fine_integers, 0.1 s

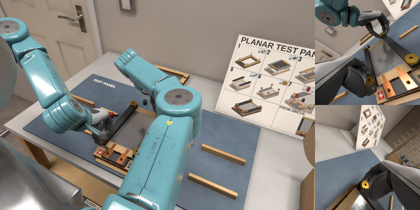R 573 -67 69, 0 0 -100, 24 -97 0, 17, tips 14 30 124, 24 62 125, 6 62 125. L 386 52 70, 0 0 -100, -96 -26 0, 32, tips 15 -24 124, 24 -70 125, 7 -71 125. Base. Camera 64 -313 614, 66 35 -67, 47 -88 0
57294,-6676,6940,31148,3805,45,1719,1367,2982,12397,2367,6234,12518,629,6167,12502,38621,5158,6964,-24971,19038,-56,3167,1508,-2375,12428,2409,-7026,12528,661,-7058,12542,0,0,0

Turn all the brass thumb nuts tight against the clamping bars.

57284,-6536,6936,31167,3685,22,253,1728,4161,12084,2257,5590,12305,607,5591,12262,38660,5205,6970,-24938,19080,-30,3177,1520,-2348,12431,2406,-7010,12525,659,-7065,12538,4,-1,-1
